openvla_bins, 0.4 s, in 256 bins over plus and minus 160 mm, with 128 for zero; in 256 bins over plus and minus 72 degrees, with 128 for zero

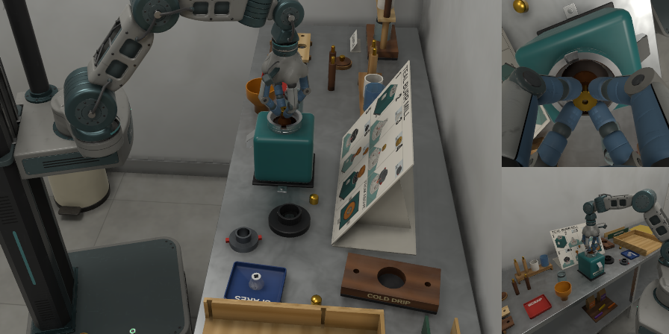R 84 -147 1519, 3 77 64, -32 -60 74, 17, tips 0 -18 156, 18 0 156, 0 18 157, -18 0 156. Base. Camera 1057, -3 -77 -64

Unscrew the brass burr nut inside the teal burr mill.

128 128 128 125 66 78 4 128 128 128 128 128 128 128 128 128 128 128 128 128 128 128
